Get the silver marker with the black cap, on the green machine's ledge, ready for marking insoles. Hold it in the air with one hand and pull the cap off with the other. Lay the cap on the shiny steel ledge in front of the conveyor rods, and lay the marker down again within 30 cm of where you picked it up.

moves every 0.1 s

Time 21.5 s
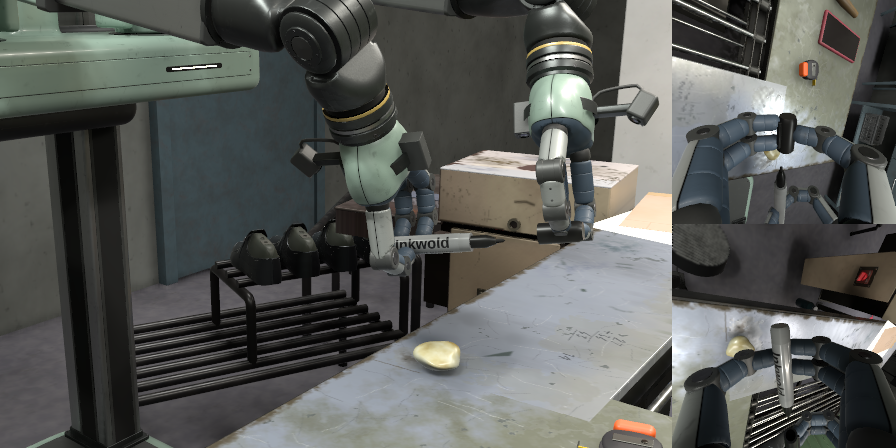C516 R518559435532587536529454584010t500485630i512512629m488512629e478501428 L550551420496586450458453423011t500517629i512488629m488488629e534495468

hold
R498500495498501502500 L500501504502500500500
R495502489496502504500 L501504510505500499500
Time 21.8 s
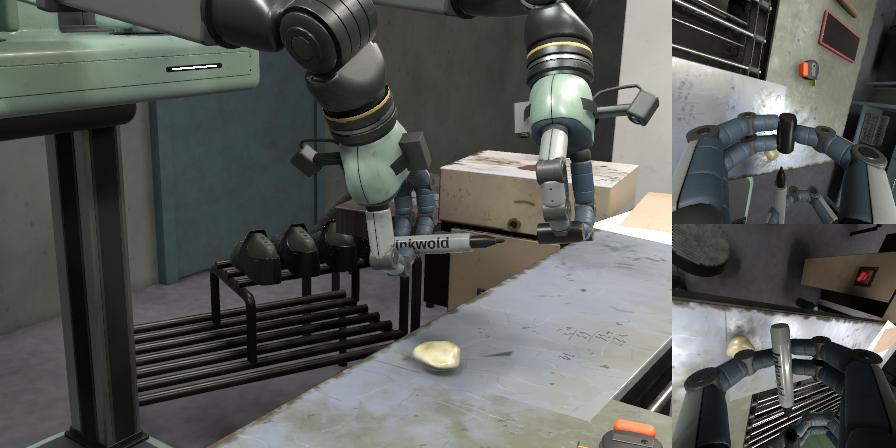C516 R518559435532588536529455584010t500485630i512512629m488512629e478501428 L550551420496586450458453422011t500517629i512488629m488488629e534495468

R492505478492503508500 L502509519509499498500t500480486
R489508468489504511500 L503513527513499497500
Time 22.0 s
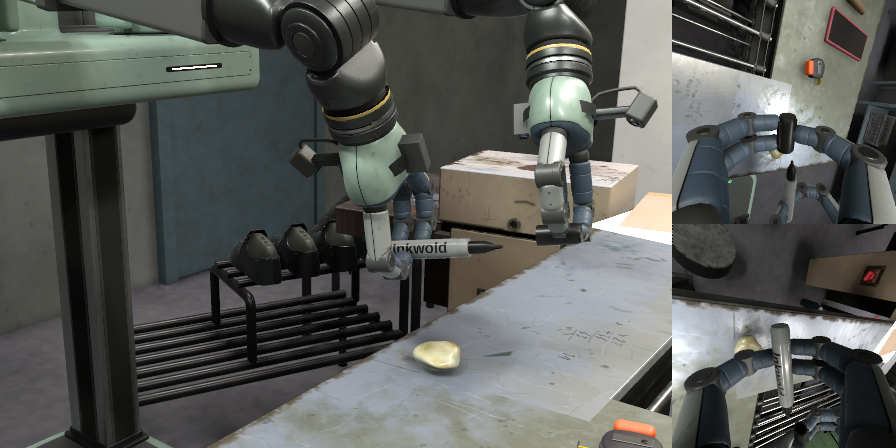C516 R517560432530590532532459585010t500485630i512512629m488512629e479501427 L550552422497588453458456421011t500517629i512488629m488488629e534496468

R486511457485505515500t500521483i500486493 L504518536517499496500
R483514449483507519500 L505522543521498495500
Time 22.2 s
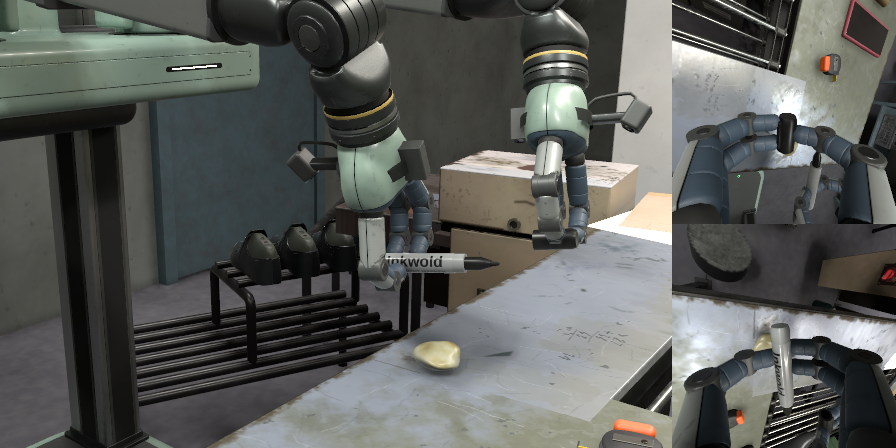C516 R515562426524594525537467587010t500485630i512512629m488512629e481500425 L550555427498592461458464417011t500517629i512488630m488488629e534496469

R482518445480508522500 L505526548524498495500
R482522446480508522500 L505529549526498495500
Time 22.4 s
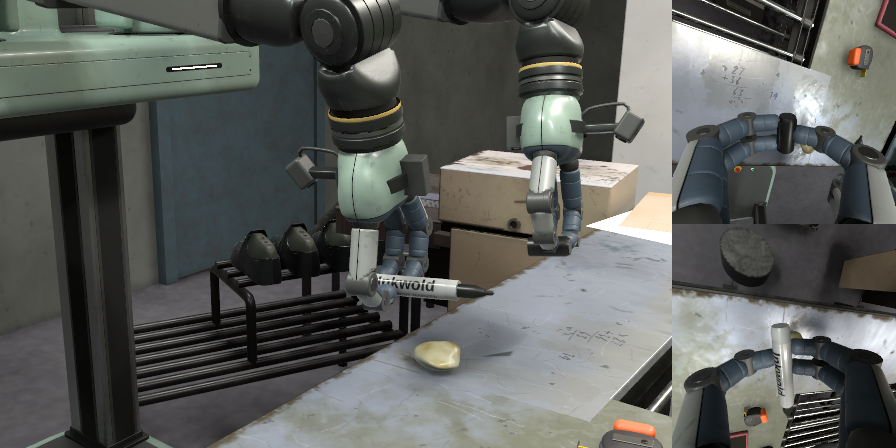C516 R512564416514598514543481588010t500485629i512512629m488513629e484501423 L551559435501596472458476413011t500517629i512488630m488488629e533497469

R486530458484506516500 L505535543522498495500
R490535472 L504540534517498496500
